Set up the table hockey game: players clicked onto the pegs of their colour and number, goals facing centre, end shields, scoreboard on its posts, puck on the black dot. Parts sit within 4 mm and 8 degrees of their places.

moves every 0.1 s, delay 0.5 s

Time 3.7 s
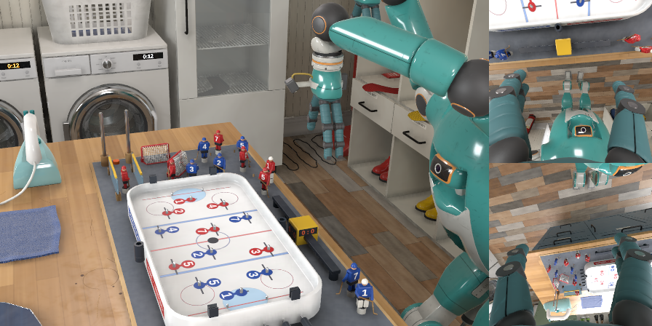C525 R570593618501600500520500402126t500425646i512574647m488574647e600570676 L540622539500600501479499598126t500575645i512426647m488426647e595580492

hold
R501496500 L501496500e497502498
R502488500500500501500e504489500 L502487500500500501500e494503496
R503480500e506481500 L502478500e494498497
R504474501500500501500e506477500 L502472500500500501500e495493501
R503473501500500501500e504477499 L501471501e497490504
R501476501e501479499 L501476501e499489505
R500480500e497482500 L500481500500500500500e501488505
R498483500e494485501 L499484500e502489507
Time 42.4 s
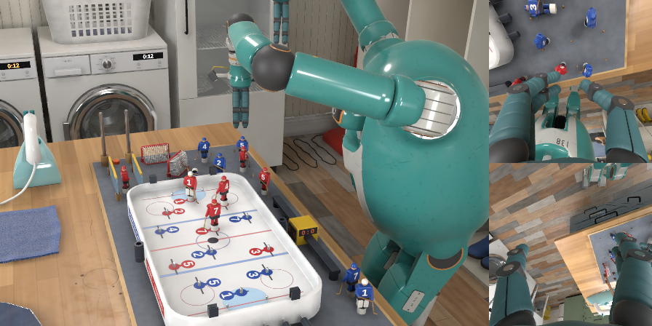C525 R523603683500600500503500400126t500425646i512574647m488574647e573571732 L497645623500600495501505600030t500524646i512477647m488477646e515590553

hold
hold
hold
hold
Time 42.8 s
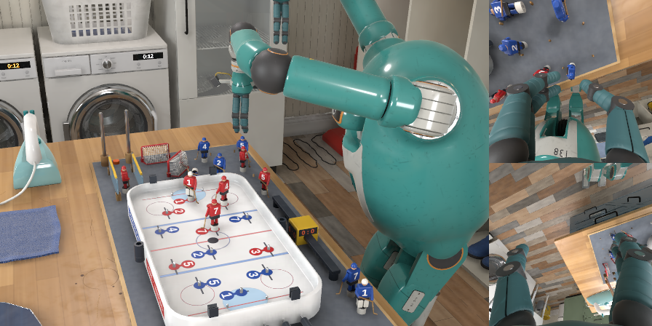C525 R523603683500600500503500400126t500425646i512574647m488574647e573571732 L497652630500600496511504599030t500524646i512477647m488477646e514594560

L500509500500499500500t500499500i500501500m500501500
L500518499500498500500m500499500
L501521499500498500500t500496499i500504499m500502500
L500518500t500496500i500504500m500503500
L500513500t500495500i500505500m500504500
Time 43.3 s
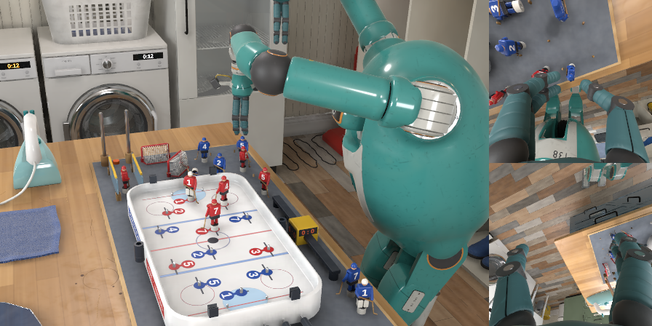C525 R523603683500600500503500400126t500425646i512574647m488574647e573571732 L497653630500600496511504599030t500524646i512477647m488477646e514595560

L500508500t500496500i500505500m500504500
L500504500t500495500i500505500m500504500
Lt500495500i500505500m500504500
Lt500495500i500505500m500504500
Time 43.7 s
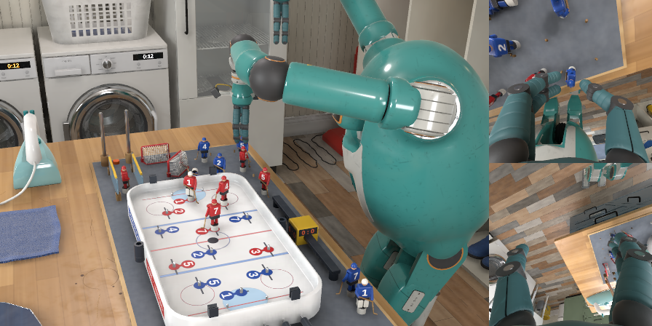C525 R523603683500600500503500400126t500425646i512574647m488574647e573571732 L498660630500600496509504600026t500522645i512479647m488478646e514598560

Lt500495500i500505500m500504500
Lt500501500i500501500m500505500
Lt500497499i500503499m500502500
Lt500493497i500505497m500504498
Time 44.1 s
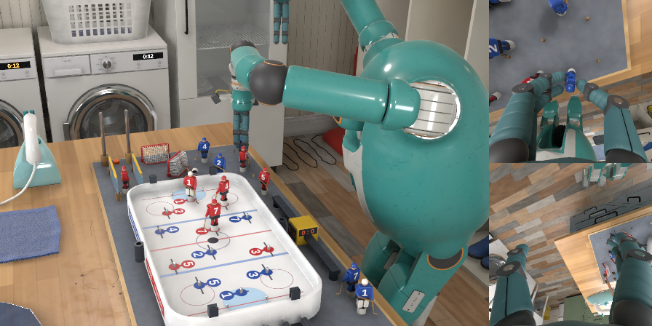C525 R523603683500600500503500400126t500425646i512574647m488574647e573571732 L498663630500600496509504600016t500516645i512484647m488483646e513600560

Lt500489495i500508496m500505497
L500499500i500507497
L500490500t500490496i500508498m500506498
L500479500m500507498
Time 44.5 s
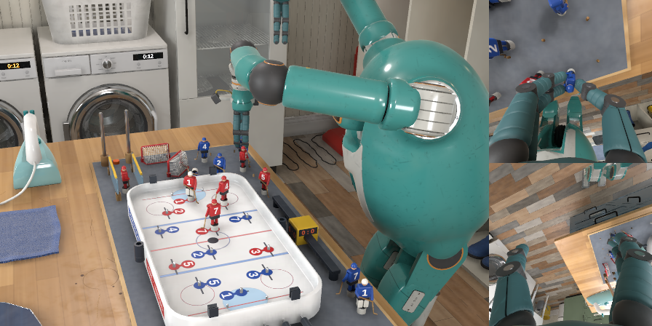C525 R523603683500600500503500400126t500425646i512574647m488574647e573571732 L498663630500600496509504600012t500515646i512487647m488485647e513600560

L500464498
L501454494500498500500
L503457480500494500500
L506466464500490500500
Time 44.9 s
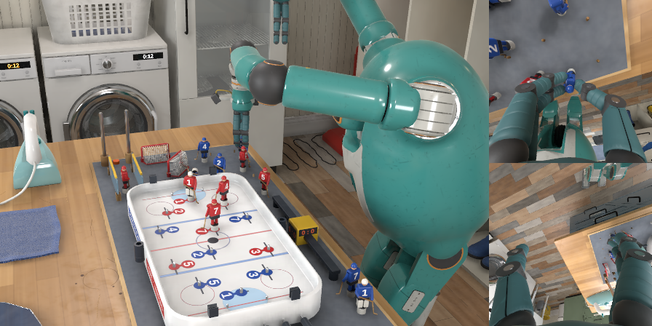C525 R523603683500600500503500400126t500425646i512574647m488574647e573571732 L498663630500600496509504600010t500513645i512487646m488485646e513600560

L508479449500486500500e504483450
L509491441500484500500
L509498439500483500500
L508501438500482499500
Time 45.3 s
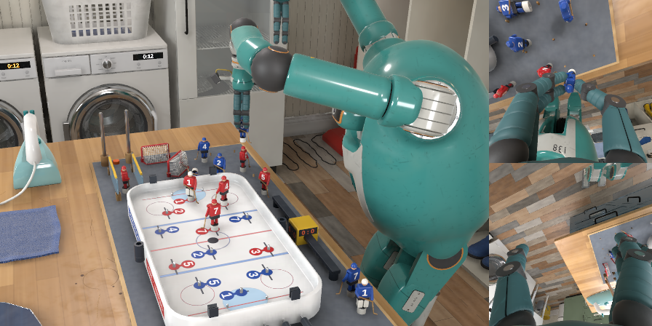C525 R523603683500600500503500400126t500425646i512574647m488574647e573571732 L498646628499600496506504600010t500513645i512487647m488486646e515593559

L506500439500483499500
L505500438499483500500
L504500437499482500500e530498446
L502500438500482499500e534498450
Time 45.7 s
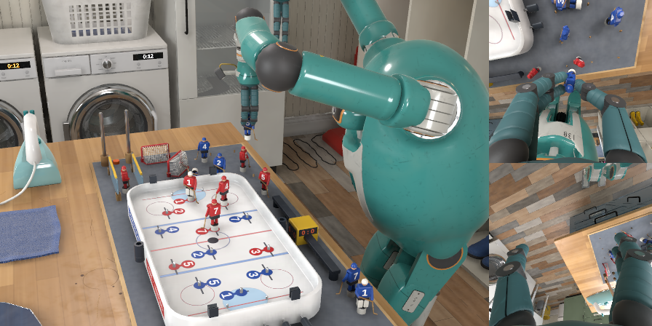C525 R523603683500600500503500400126t500425646i512574647m488574647e573571732 L502639605499600497485503599010t500513645i512487647m488486646e517585538

L500500437500482499500
L498500438499483500500
L495500438499482500500
L492500438500482500500
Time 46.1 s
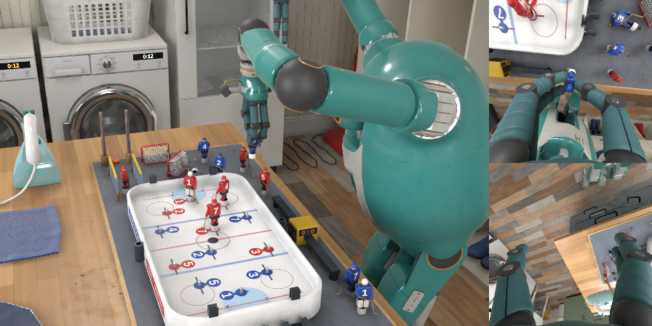C525 R523603683500600500503500400126t500425646i512574647m488574647e573571732 L505639578500600497459503591010t500513645i512487647m488486646e525586512

L489500438500482500500
L486500439499482500500
L483500441499483499500e520499489
L480500441499483499500
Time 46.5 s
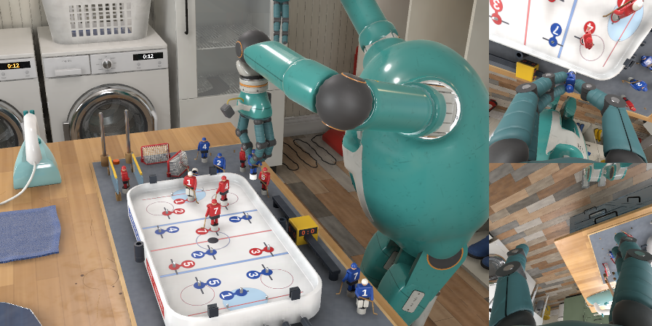C525 R523603683500600500503500400126t500425646i512574647m488574647e573571732 L505639551501600498436503577010t500513645i512487647m488486646e541586491

L477499443499483500500
L476500443499483500500
L476502443499483500500
L476503445499483500500
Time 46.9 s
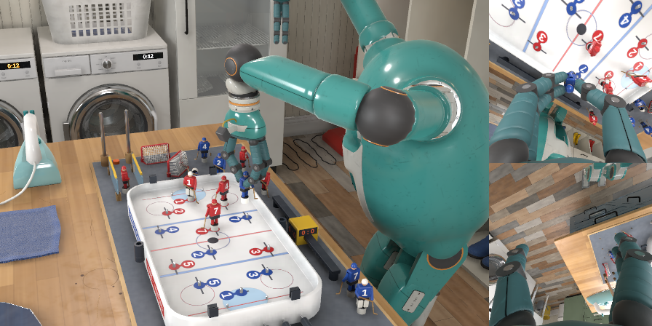C525 R523603683500600500503500400126t500425646i512574647m488574647e573571732 L500639523502600498418503557009t500513645i512487647m488486646e556588480

L478508451499485500500
L482515460499488501500
L489518475499493501500
L494517488499497500500
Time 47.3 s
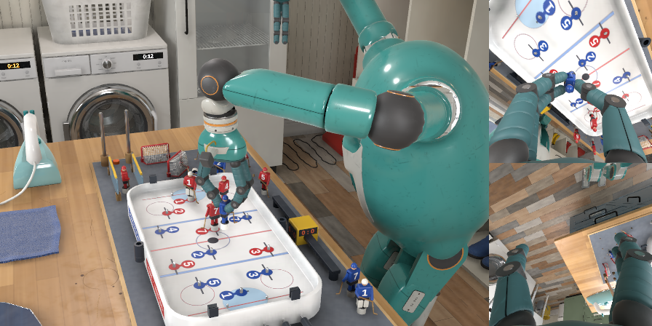C525 R523603683500600500503500400126t500425646i512574647m488574647e573571732 L490639498504600499406504533009t500513645i512487647m488486646e559589478

L498513496
L499509500
hold
L500501500500500501500
